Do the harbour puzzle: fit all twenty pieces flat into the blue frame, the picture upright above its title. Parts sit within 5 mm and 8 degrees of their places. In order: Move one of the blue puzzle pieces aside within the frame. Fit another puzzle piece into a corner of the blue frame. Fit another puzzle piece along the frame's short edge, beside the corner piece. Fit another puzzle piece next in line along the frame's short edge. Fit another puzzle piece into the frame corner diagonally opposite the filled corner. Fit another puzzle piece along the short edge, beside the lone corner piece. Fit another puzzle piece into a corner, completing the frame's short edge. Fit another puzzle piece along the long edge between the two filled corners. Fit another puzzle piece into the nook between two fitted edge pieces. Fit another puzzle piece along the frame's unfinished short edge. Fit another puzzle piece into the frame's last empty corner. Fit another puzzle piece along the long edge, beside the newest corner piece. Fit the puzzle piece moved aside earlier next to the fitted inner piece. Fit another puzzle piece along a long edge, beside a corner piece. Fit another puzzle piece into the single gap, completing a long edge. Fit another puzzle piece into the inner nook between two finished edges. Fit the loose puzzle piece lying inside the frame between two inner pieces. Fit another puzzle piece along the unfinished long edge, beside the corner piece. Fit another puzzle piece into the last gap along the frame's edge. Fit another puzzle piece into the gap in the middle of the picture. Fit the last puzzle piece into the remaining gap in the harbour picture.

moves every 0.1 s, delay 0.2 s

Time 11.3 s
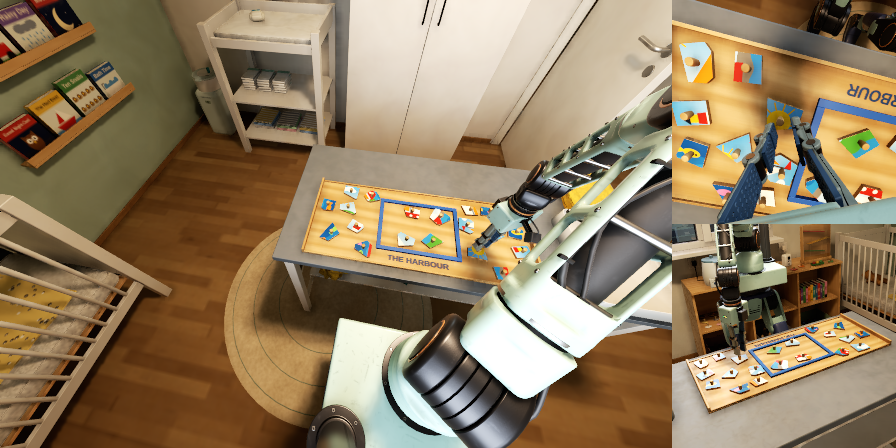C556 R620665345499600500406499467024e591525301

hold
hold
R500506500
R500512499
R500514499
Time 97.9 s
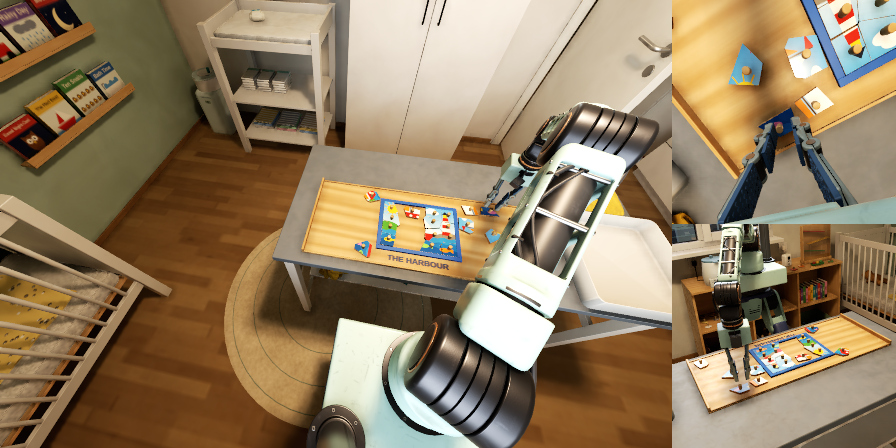C556 R643664385499600500409499541024e594556323

hold
hold
R499507501
R499514500
R500515500
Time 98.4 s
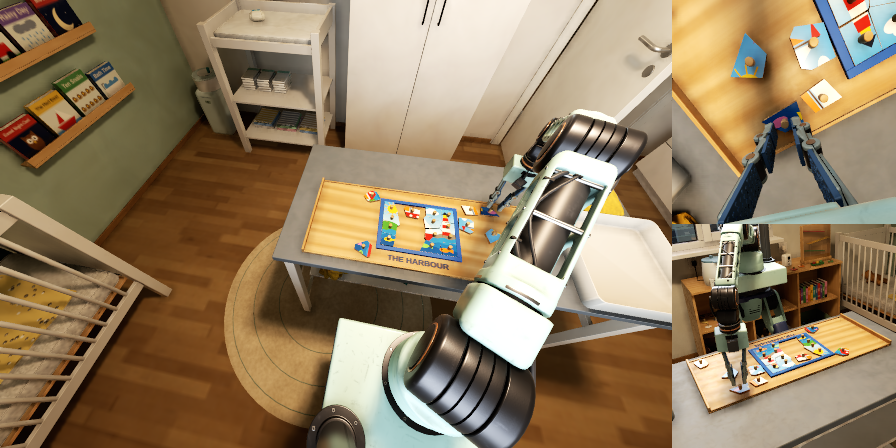C556 R645665386500600500409500542024e595559324

R500511500
R500505500
hold
R500500500
hold
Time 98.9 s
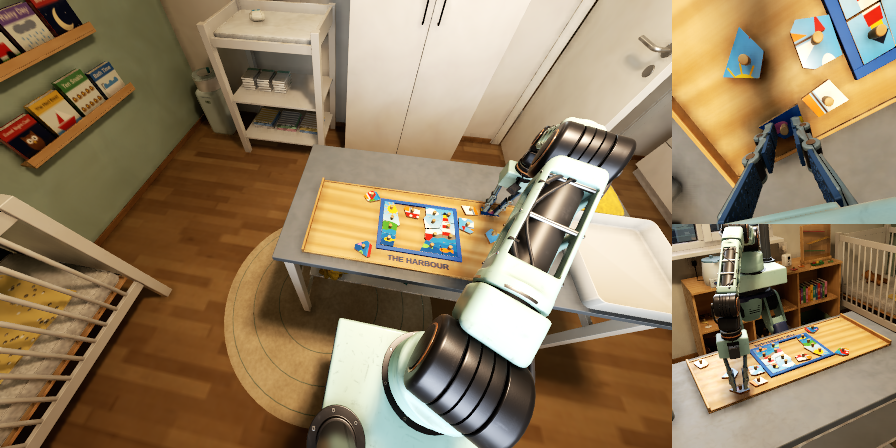C556 R645671386500600500409500542024e595562325

R500500500500500500476
hold
hold
hold
hold
hold
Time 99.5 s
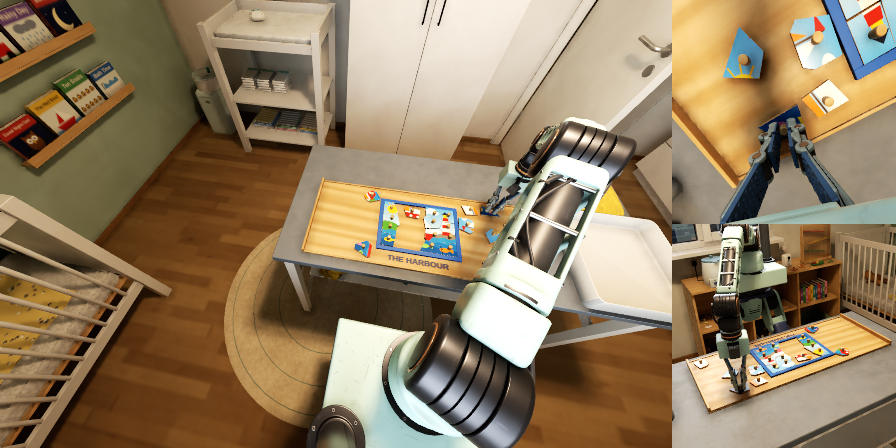C556 R645671386500600500409500542011e595562325

R500499500
R500492500
R499484500
R493480498
R486482494
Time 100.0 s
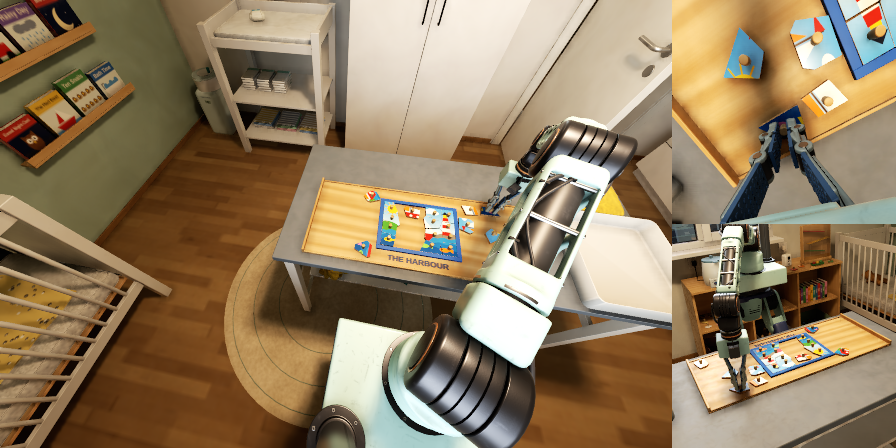C556 R645670386500600500409500542010e595561324

R475486490
R465490486
R457495483
R452498481
R448500480499501501500
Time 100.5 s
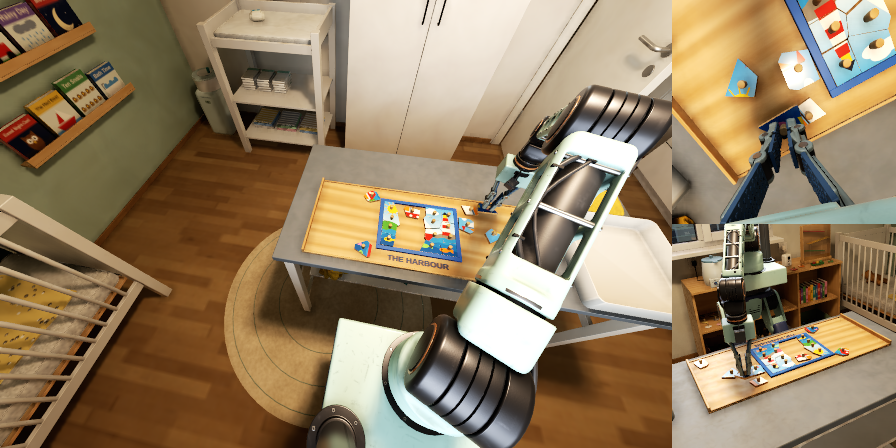C556 R634662382501600501409500542010e588546322

R444500478
R443500477
R442500477499501500500
R443500477
R444500478
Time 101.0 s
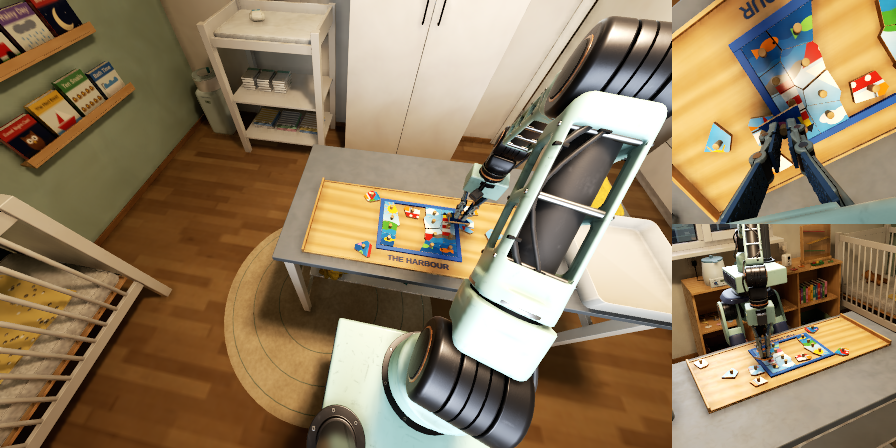C556 R606661370501600501410500543010e574528317

R447500479500501501500
R450500480
R455500482
R462500485499500501500
R471505489
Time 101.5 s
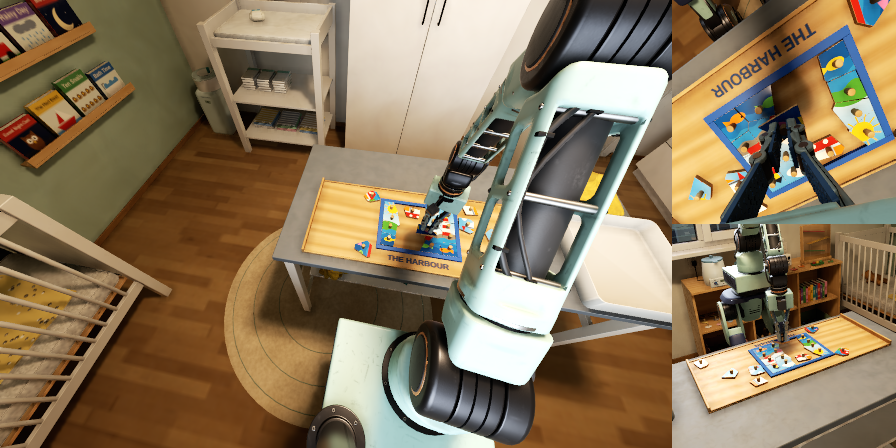C556 R576661358501600501410500545010e558518312

R480510492
R489515496
R496517498
R499512500
hold
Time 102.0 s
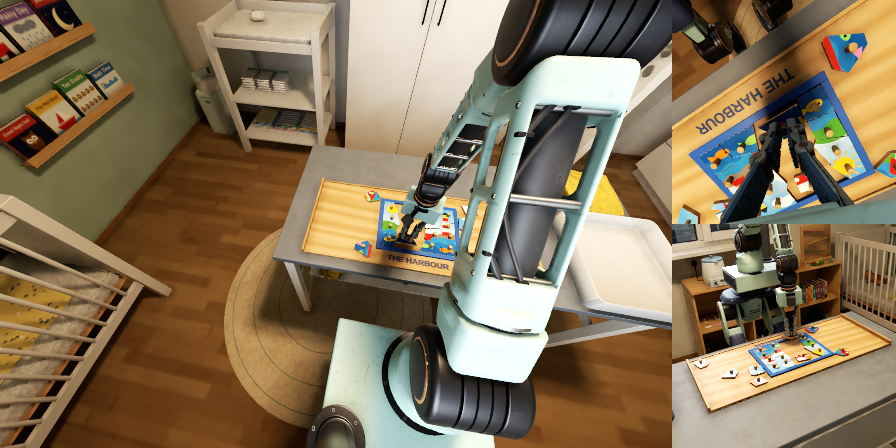C556 R562665352500600500410500545010e551518313

hold
R500501500
R500503500
R500505500
R499507500
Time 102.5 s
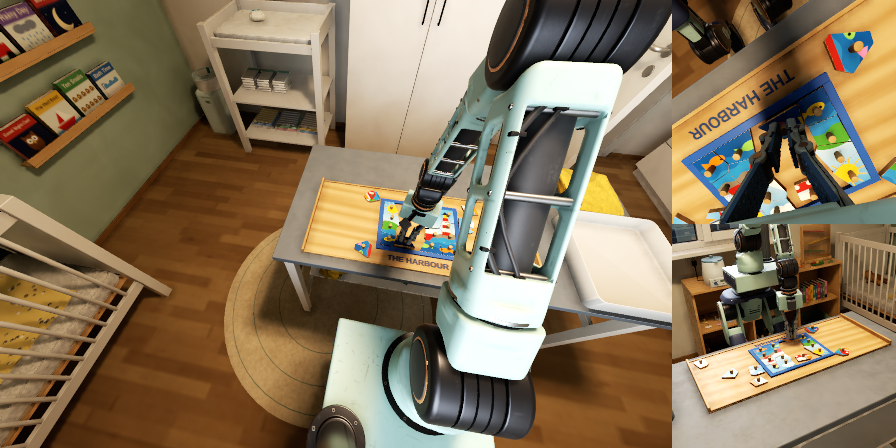C556 R561668352500600500410500545010e552520315

R499507500
R498505499
hold
hold
hold
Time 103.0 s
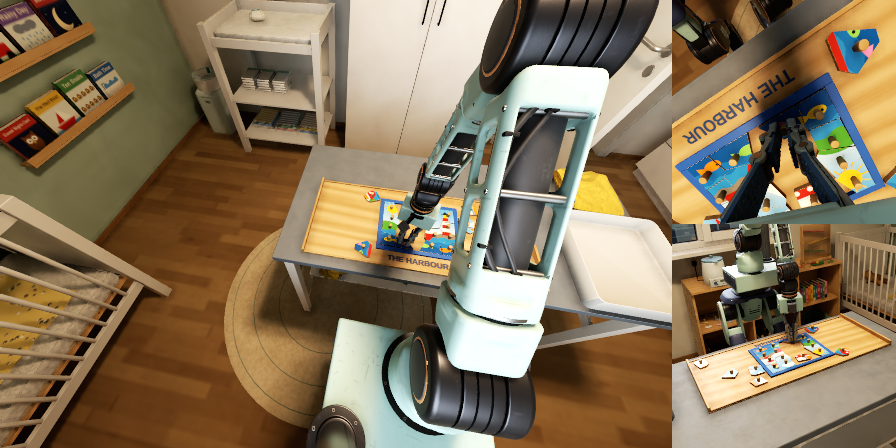C556 R561672352500600500410500545010e552522317

R500500500500500500513
hold
hold
hold
hold
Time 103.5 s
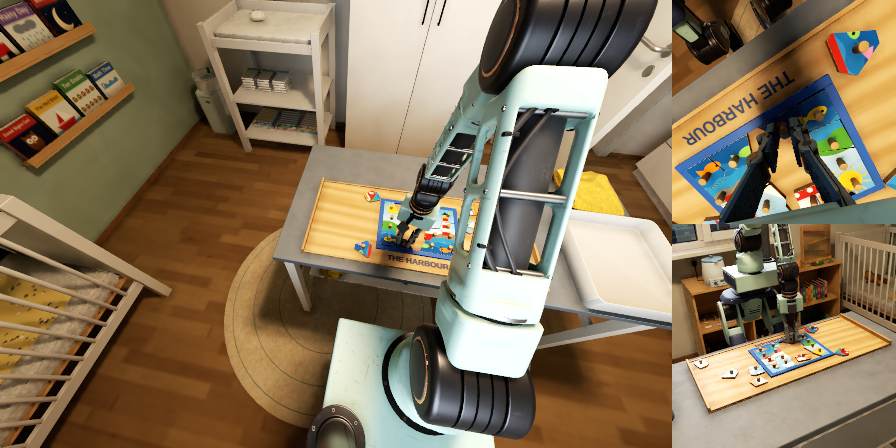C556 R561672352500600500410500544023e552522317

hold
R500491500
R498482500
R490481499500501500500
R480486498
R469492496500502500500
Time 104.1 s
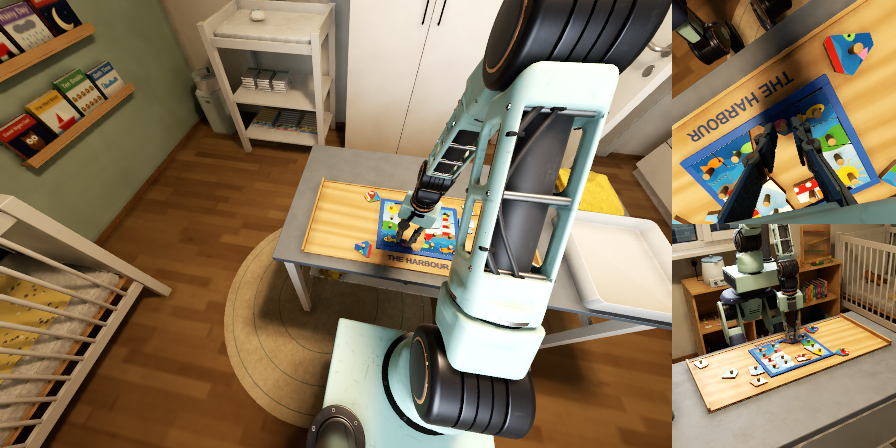C556 R560668352500600500410500545024e551519314

R460496495
R457498495500502500500
R456499495500502500500
R461500495500502500500
R467501496
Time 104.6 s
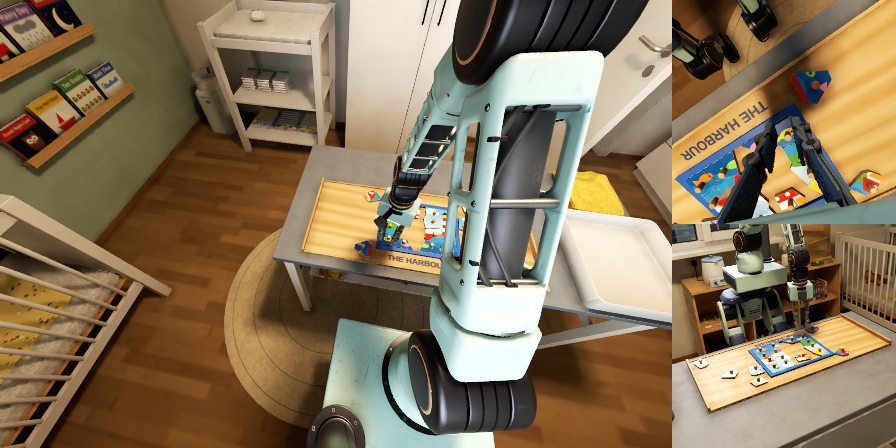C556 R543663350500600501412500548024e539515310

R477505497
R486509499
R493507500500501501500
hold
R501500499500500500500
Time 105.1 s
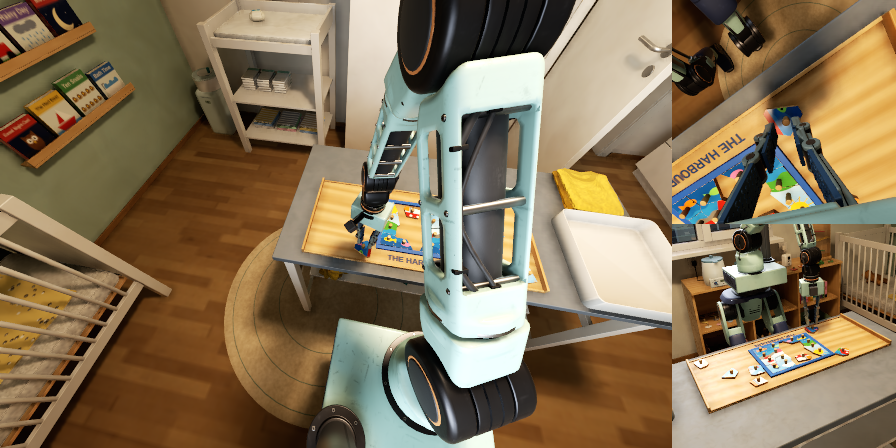C556 R527665348501600501413500549024e529516310

hold
R500500500
R500501501
R500507501
R500513500
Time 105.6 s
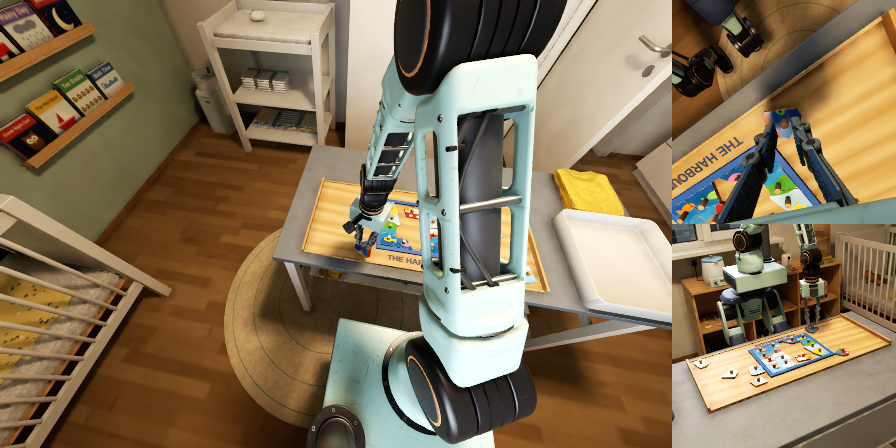C556 R527666348500600501413500550024e529516310

R500514500
R500511500
hold
hold
R500500499
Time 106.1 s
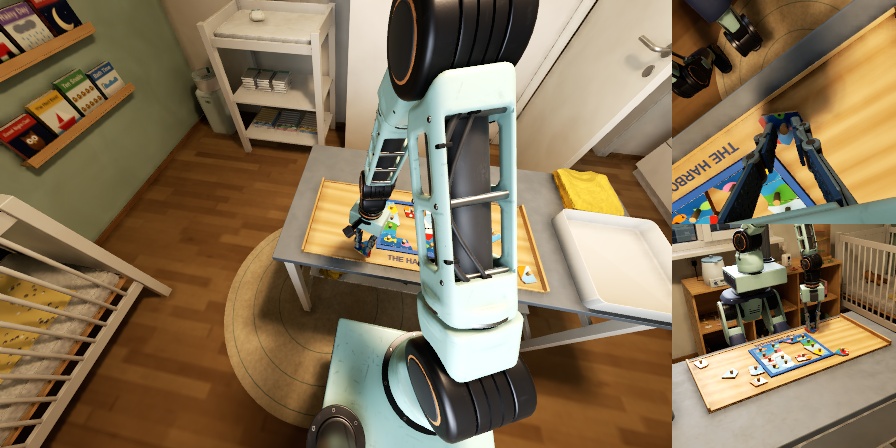C556 R527672348500600500413500550024e528520314

hold
R500500500500500500476
hold
hold
hold
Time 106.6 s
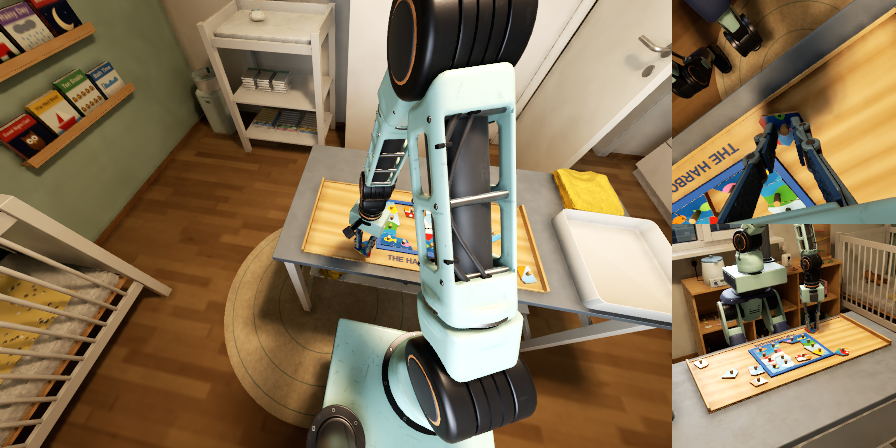C556 R527672348500600501413500550020e528520315

hold
hold
R500499500
R500492500
R501484500500499500500
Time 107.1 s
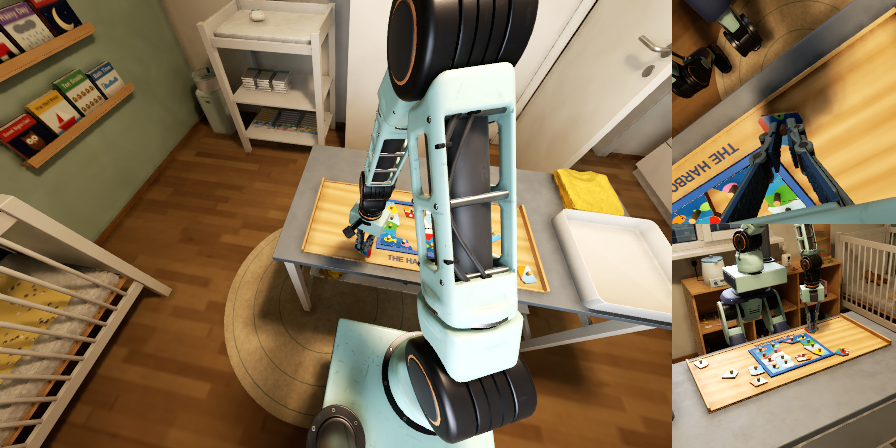C556 R527672348500600501413500550010e528520315

R507481500500494500500
R514481501499488500500
R521485503499479500500
R527490504500471500500
R532495504500466500500
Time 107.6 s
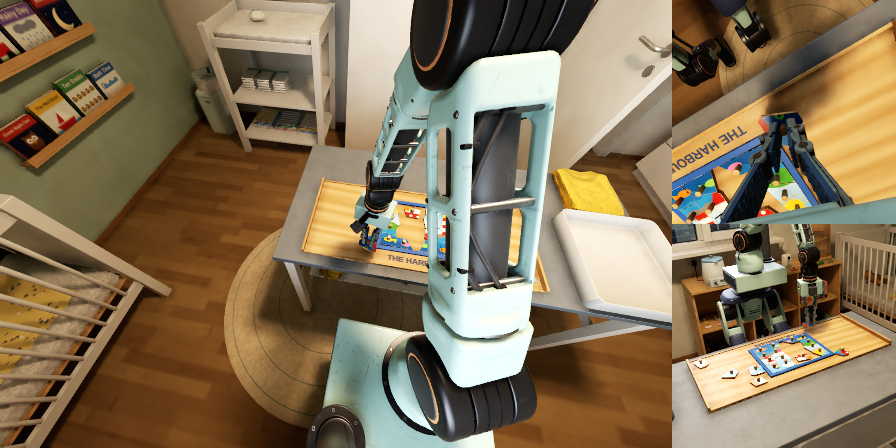C556 R531663348500600500407500537010e532515309

R535499503500462500500
R537500504500459500500
R538500504500458500500
R536500504500459500500
R535500504500461500500
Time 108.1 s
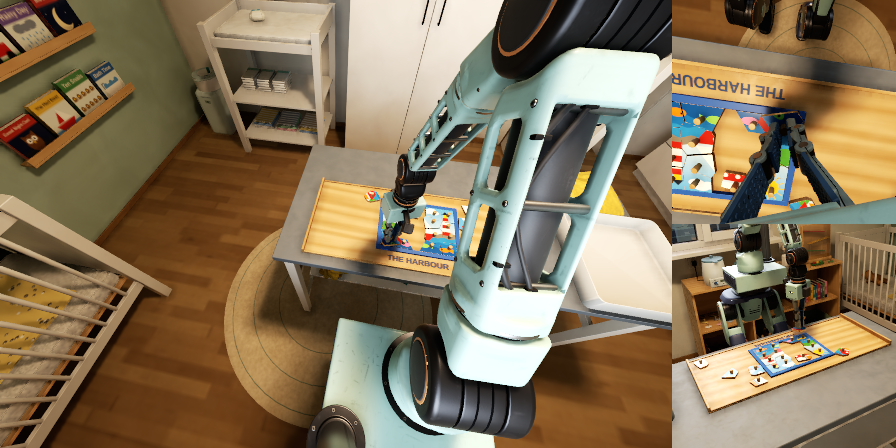C556 R549661350500600500405500469010e549514308

R533500504500464500500
R530501503500467500500
R524505502501475500500
R518509502501484500500
R511514501500492499500
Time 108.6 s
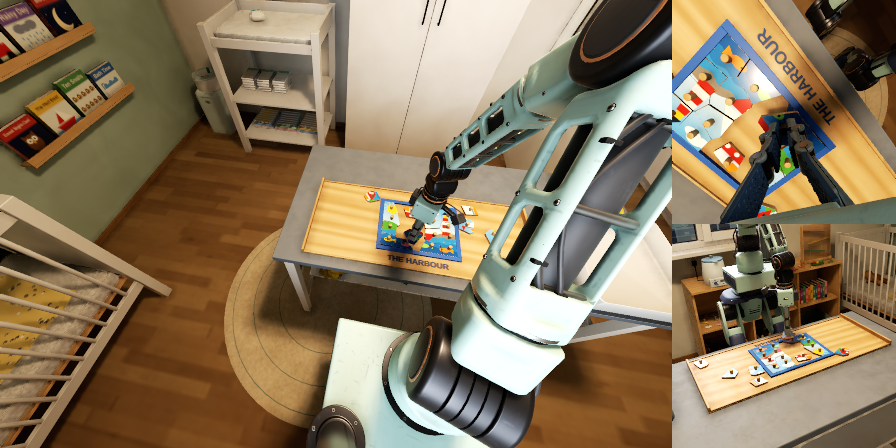C556 R567662352500600500446500416010e567516307

R505517501500497499500
R501512500
hold
R500500499500500500500
R500500500
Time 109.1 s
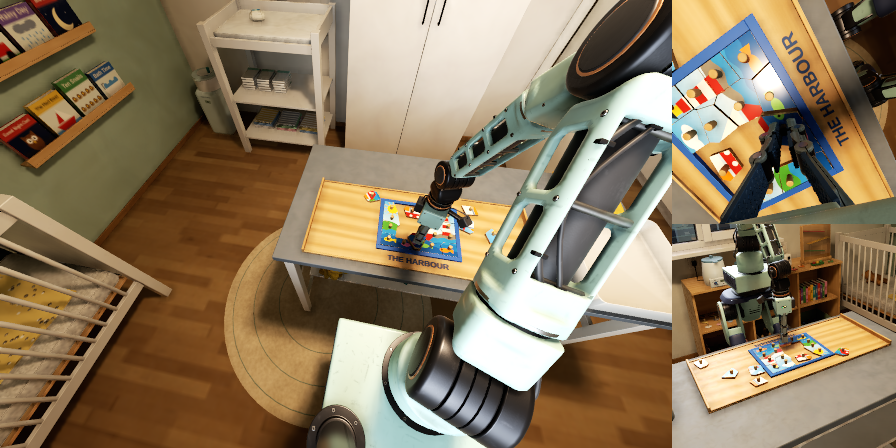C556 R571668353500600500455500410010e572521310

hold
R500500499
hold
R501501499
R501503500
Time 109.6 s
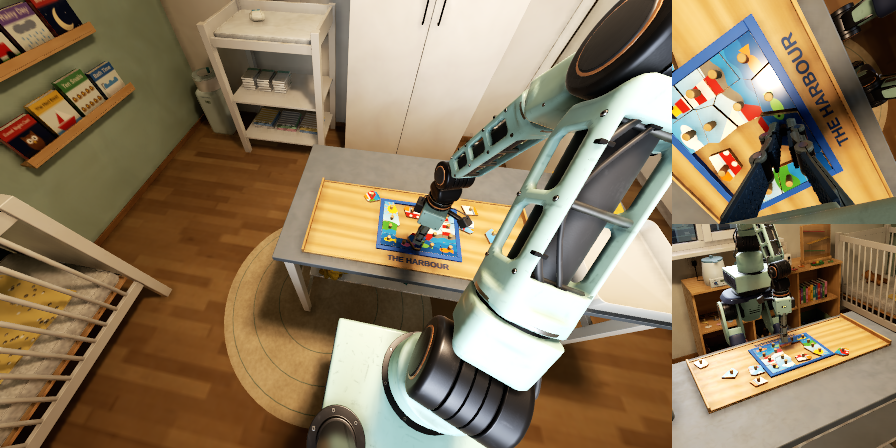C556 R571668352500600500456500410010e572521310

R500506500
R500507500
R501505499
R501503499
R500502499
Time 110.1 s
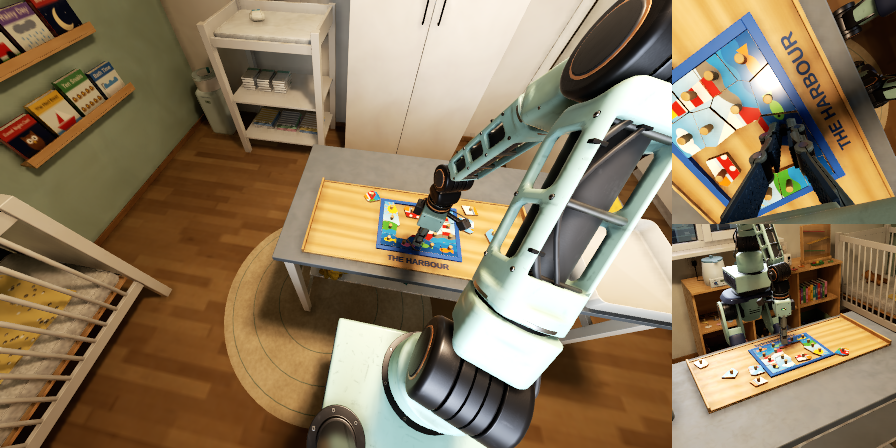C556 R572671352500600500455500410010e572523312

hold
hold
R500500499500499501514
hold
R500500500500500500500
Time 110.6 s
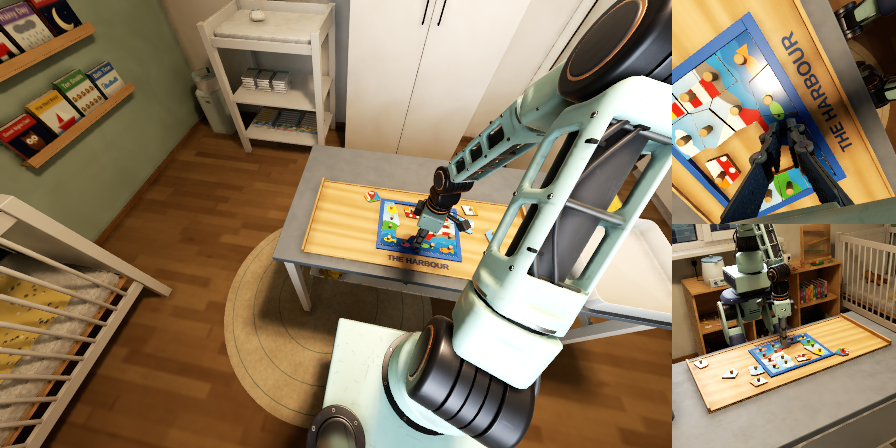C556 R572671352500600501456501410010e572523312

hold
hold
hold
R500491500
R499483501
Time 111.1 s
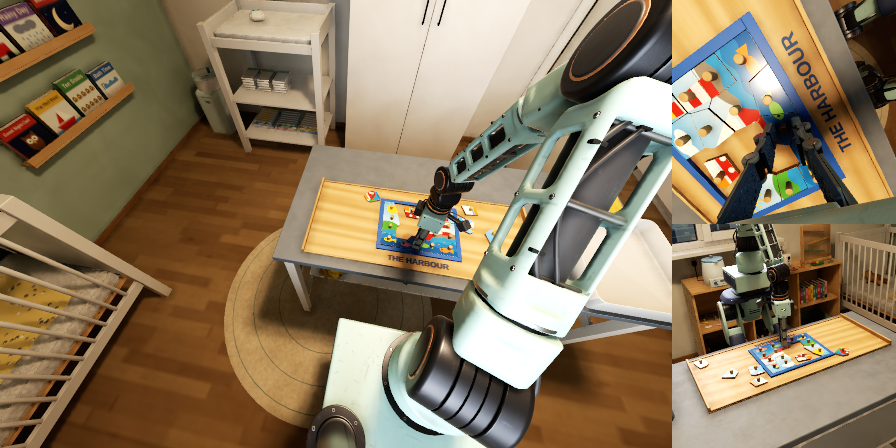C556 R572671352500600501456500410024e573523312

R495482508
R489487517
R481491530
R476495538499499500500
R471498544
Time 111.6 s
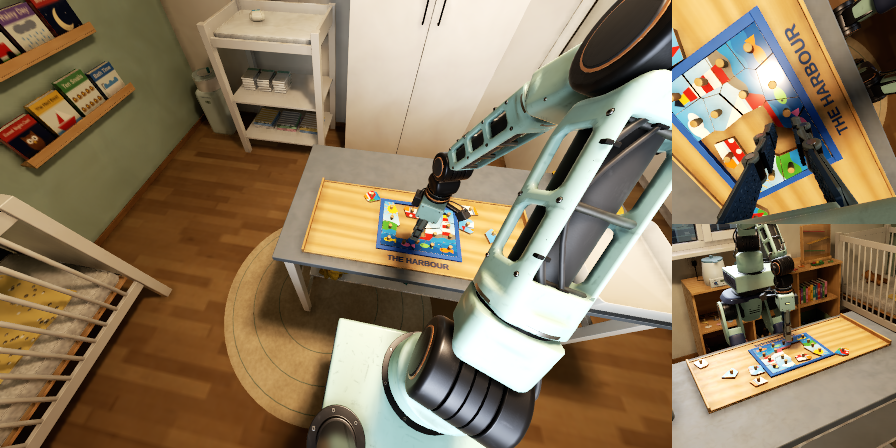C556 R568664357500600501456500410024e571520309

R469500548
R469501548
R470501547501499500500
R471500545
R473500542
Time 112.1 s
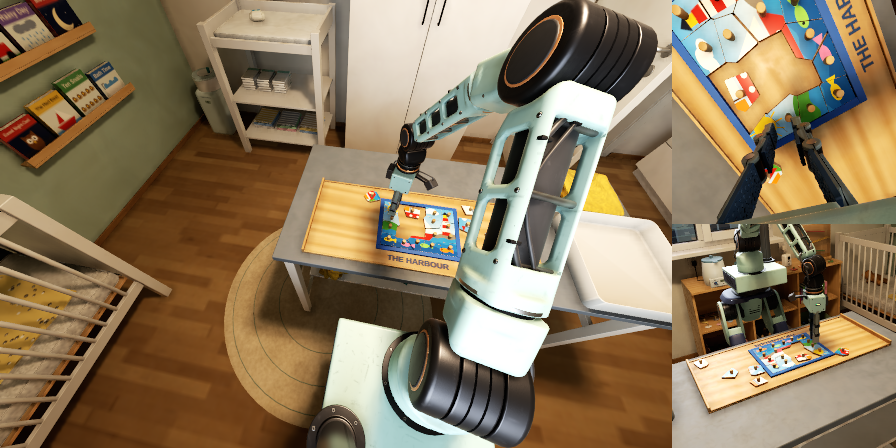C556 R552663382500600499457499410024e563529321

R477500536
R481501529
R487505520
R492509512
R497506506
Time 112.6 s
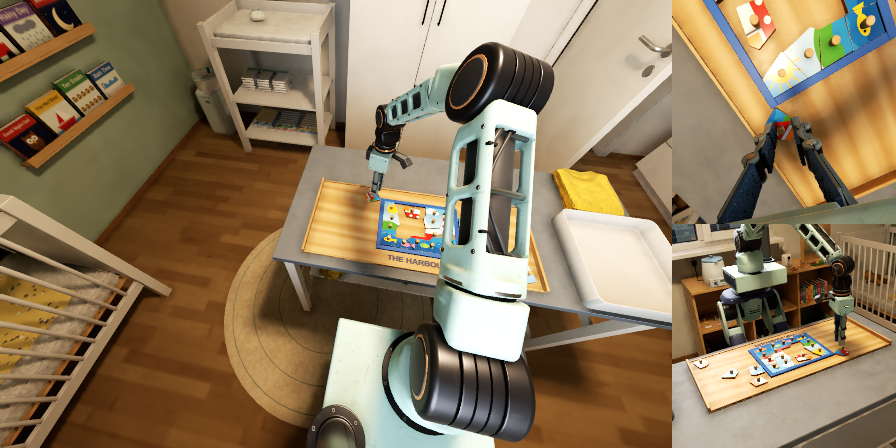C556 R539663402500600499458499409024e555541332

hold
hold
hold
R501507500
R501514500
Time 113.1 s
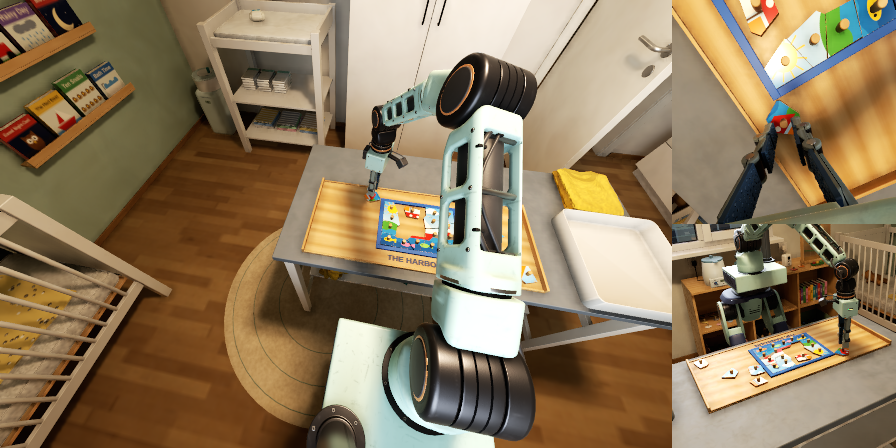C556 R538666404500600500458500409024e554545334

R500515500
R500511500
R500505500
hold
hold
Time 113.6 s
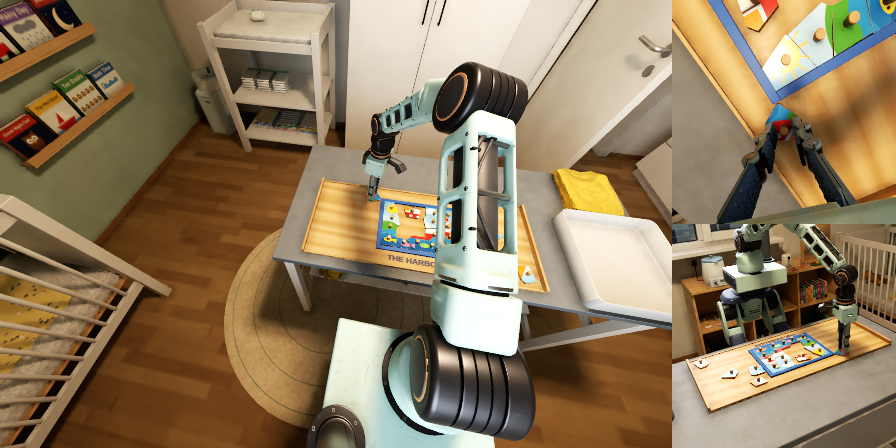C556 R538671404500600500458500409024e554548336

R500500500500499500476
hold
R500500500500500500500
hold
hold
hold
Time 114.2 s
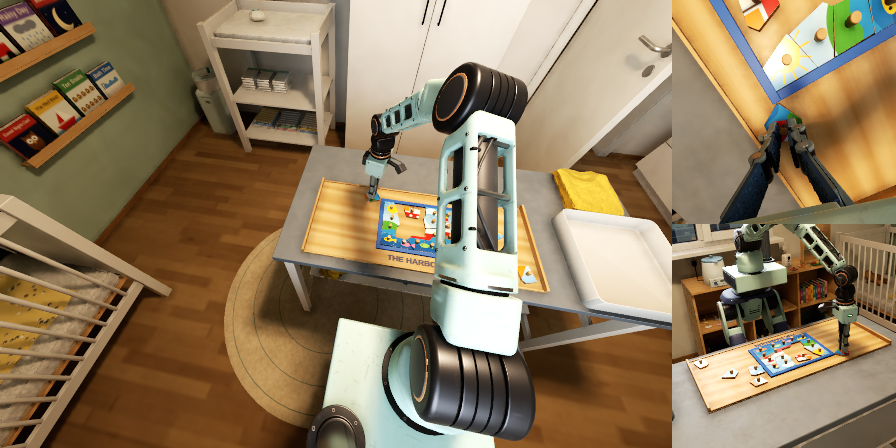C556 R538671404500600500458500409011e554548336

R500499500
R500492500
R500485499500501500500
R503481494500506500500
R507482487500512500500
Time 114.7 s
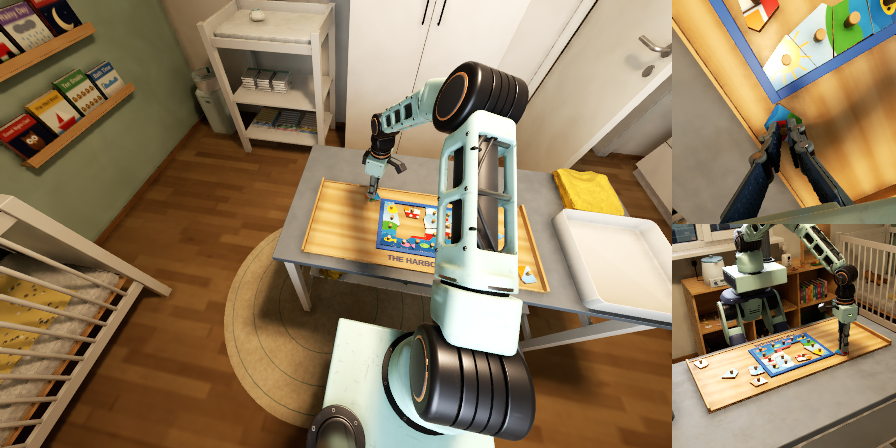C556 R538670404500600500458500409011e554547335

R511485483500522500500
R513490480499531500500
R514496477499537500500
R516499474499542500500
R517500473499544500500
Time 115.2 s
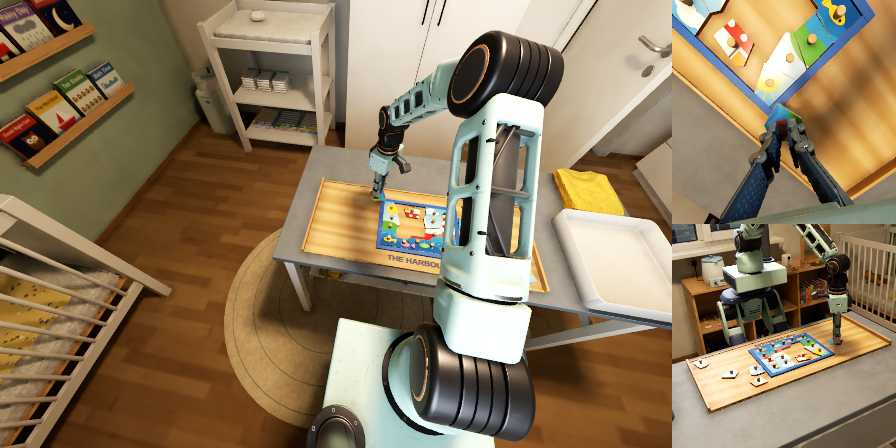C556 R542662397500600501432500427011e554536329

R517500472500546500500
R518500471500547499500
R518500471499547499500
R517500472499546500500
R516500473499544500500
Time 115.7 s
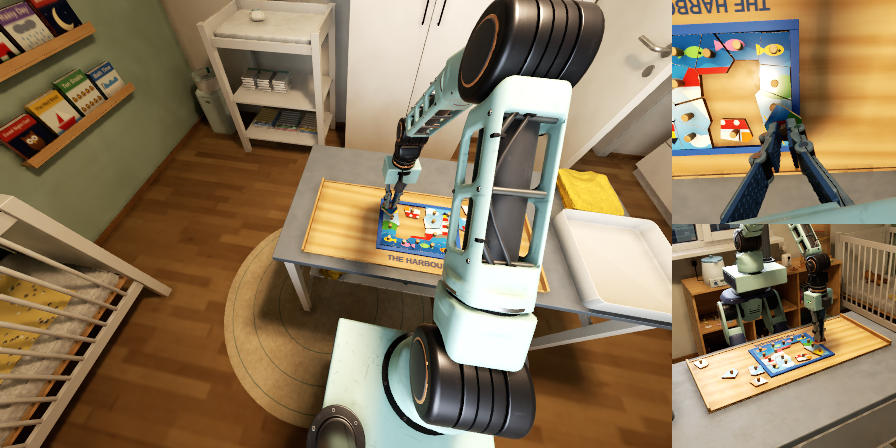C556 R552661382500600501400500504011e550526322

R515500476499539500500
R514501478499535500500
R511504482500526500500
R508509486500517499500
R505514492499508499500
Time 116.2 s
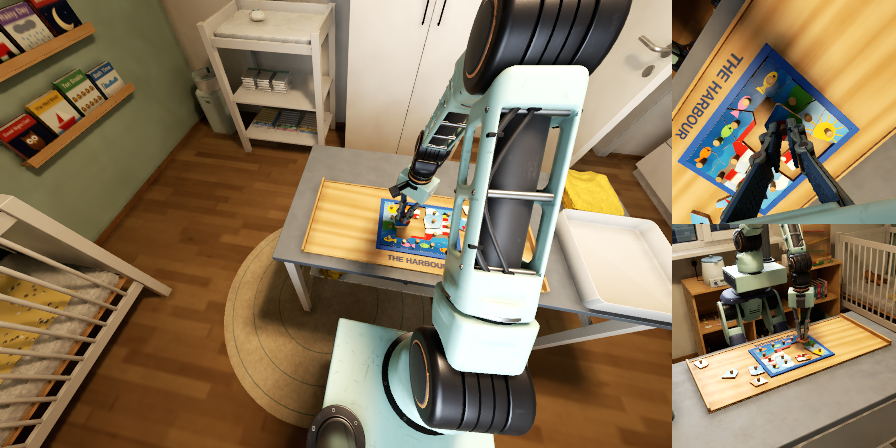C556 R561662368500600500432500573011e547521317

R502517496
R501512499500501500500
R500504500
hold
hold
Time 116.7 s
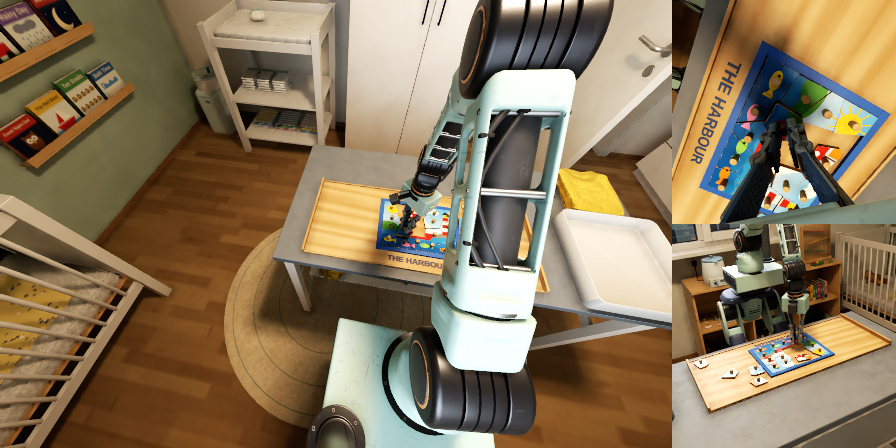C556 R563668364501600500446501584011e548524320

R500500500500499500500
R500500499500498500500
R500502499
R500503500
R500505500
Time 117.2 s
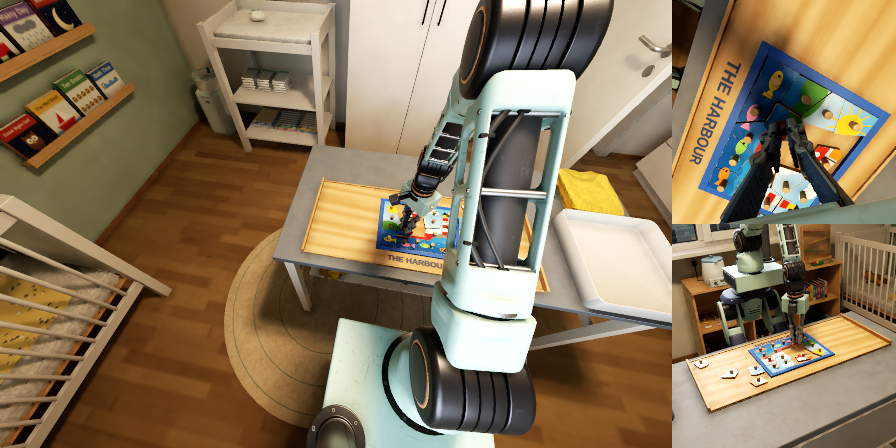C556 R563668363501600500445500583011e548524320

R500506500
R499506499
R498504499
R499502499
hold
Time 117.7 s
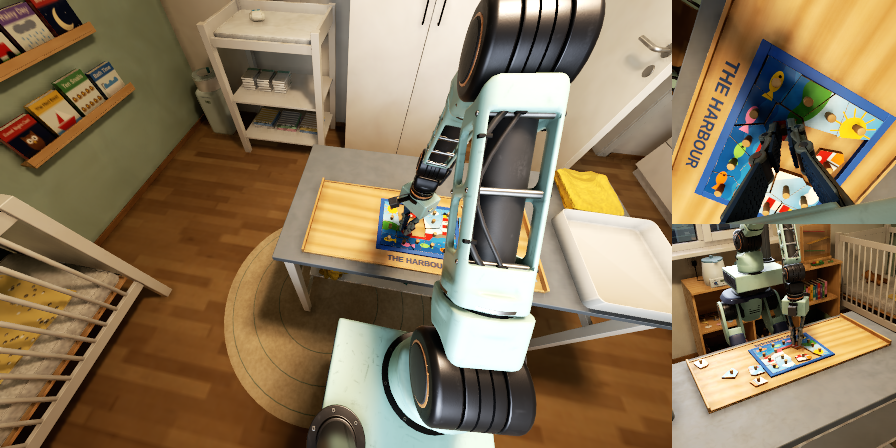C556 R563671363501600500444500583011e548525321

hold
hold
R500500500500500500513
hold
hold
hold
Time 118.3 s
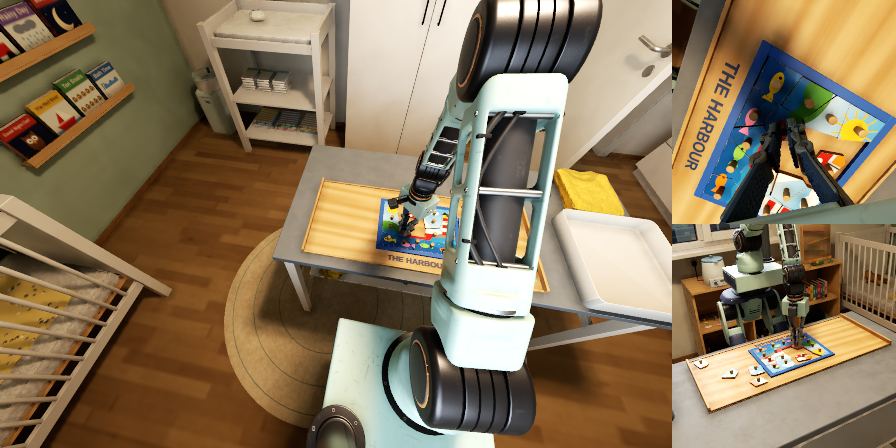C556 R563671363501600500444500583011e548526321

hold
hold
R500491500
R501482501500499500500
R504481508500496500500
R509486518500494500500
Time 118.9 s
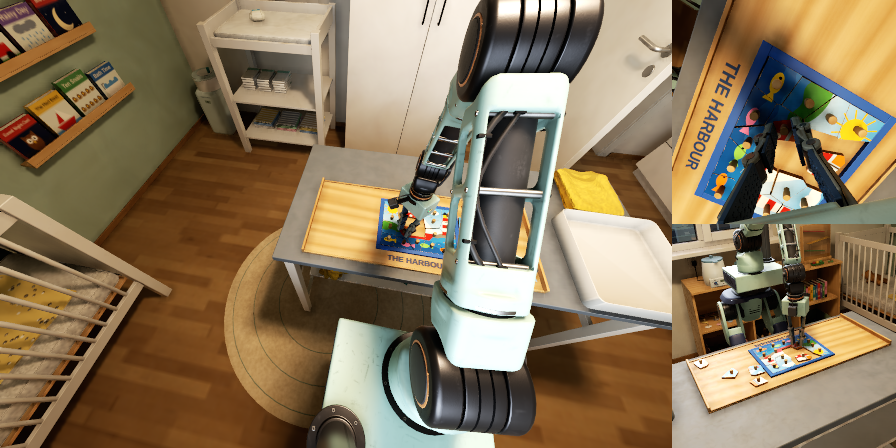C556 R563670363501600500444500583024e548525320

R514492528500493500500
R517496534500492500500
R517498534500492500500
R515500529500493500500
R511505522501495500500
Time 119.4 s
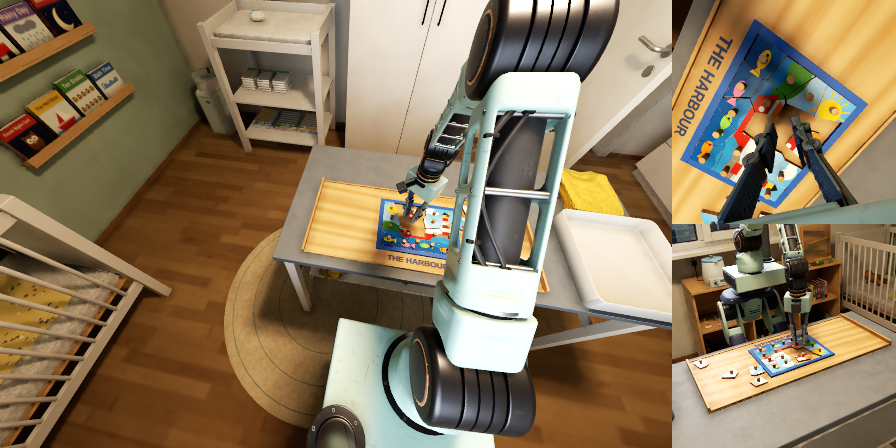C556 R568663374501600500435500576024e551526321

R507509514501497500500
R503507507
hold
hold
hold
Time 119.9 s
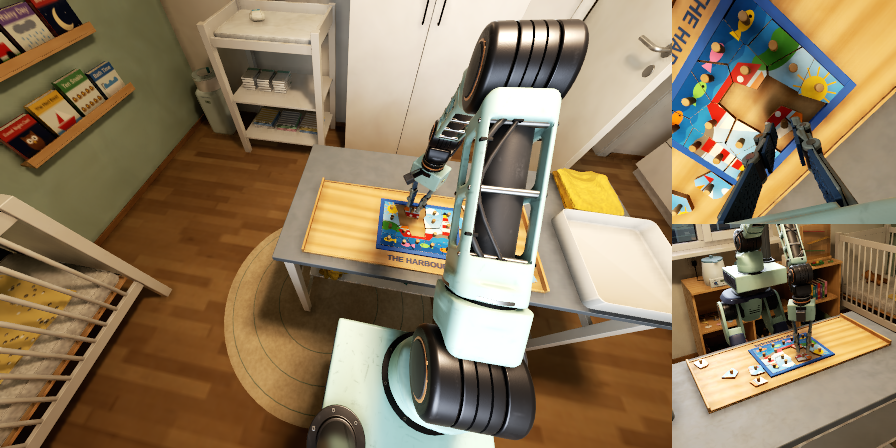C556 R573666385500600500429500571024e554533326

R500506500
R500512500
R500514500
R500510500
R500506500
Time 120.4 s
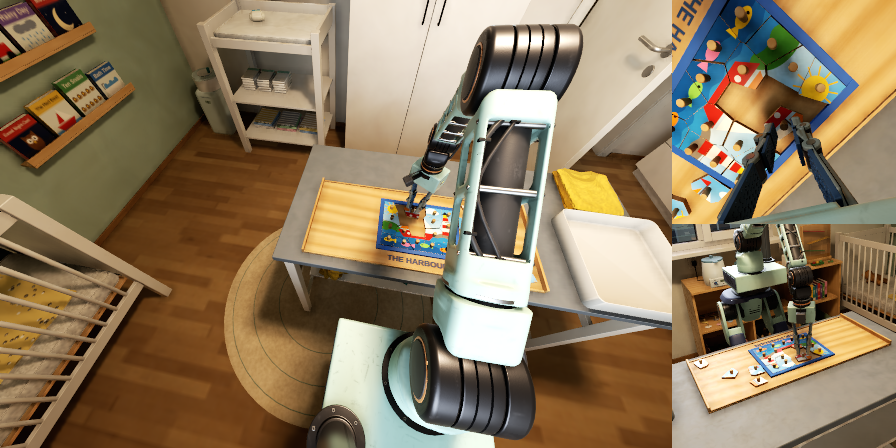C556 R573668385501600500429500571024e555534328

R500502500
hold
hold
R500500500500500500476
hold
hold
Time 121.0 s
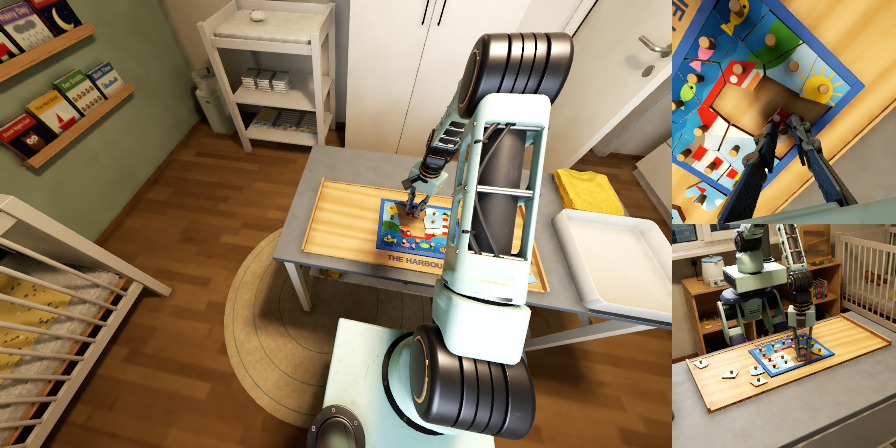C556 R573671385501600501429500571024e555536329

hold
hold
hold
R500498500
R500492500
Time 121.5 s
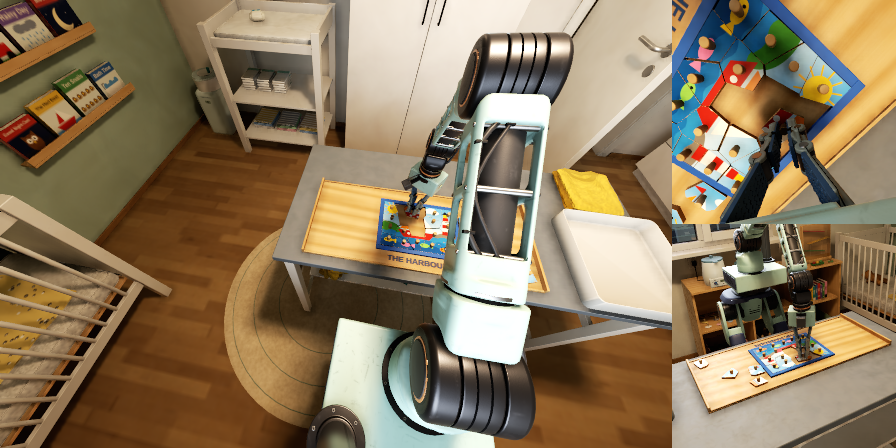C556 R573671385501600501429500571011e555536329

R500486499
R500482493500499500500
R500482486499498500500
R501485480499498500500
R502490476500498500500
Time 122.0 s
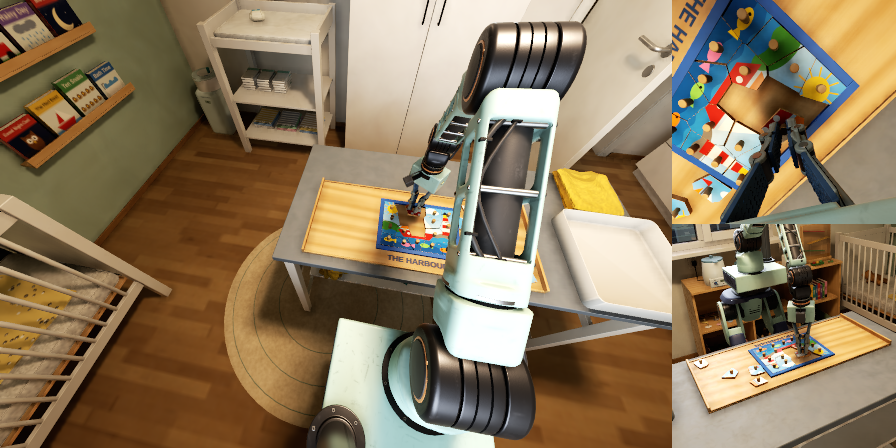C556 R573666383501600501429500570011e554532326

R502495474500497500500
R501499474499497501500
R501505478499498501500
R501510481500498500500
R500515489
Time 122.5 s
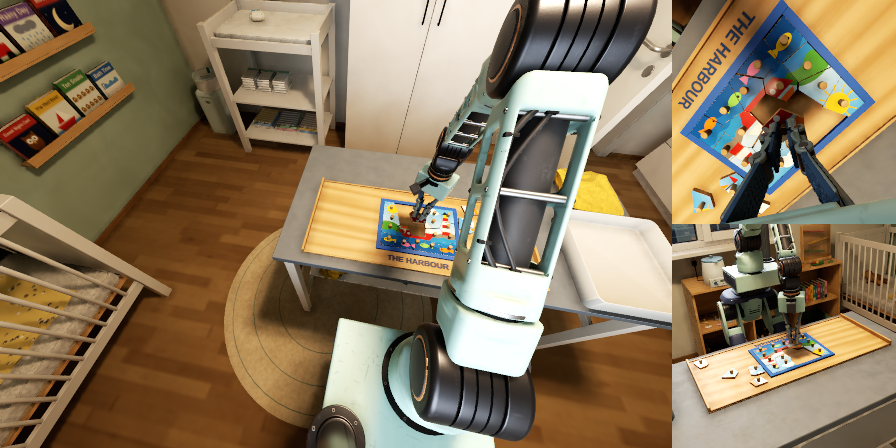C556 R574661371500600501426500567011e556523318

R500517496
R500512499499500500500
hold
hold
R500501500
